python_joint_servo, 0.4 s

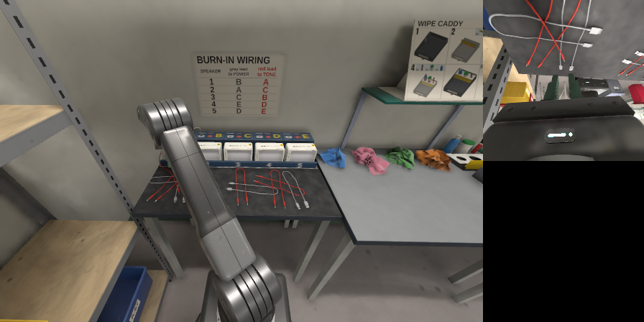R joints -38 57 41 12 112 23, 523 340 118, -51 -16 -85, 30 -95 0, 19. Torso joints 368. Base. Head 3 38. Camera -82 7 623, 79 4 -62, 5 -100 0
arm.servo_j([-0.672, 1.000, 0.712, 0.204, 1.949, 0.395])
arm.gripper.move(0.019)
torso.move(0.368)
base.move(0.000, 0.000, 0.000)
head.move(0.052, 0.662)

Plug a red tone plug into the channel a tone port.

arm.servo_j([-0.641, 1.116, 0.708, 0.293, 1.946, 0.464])
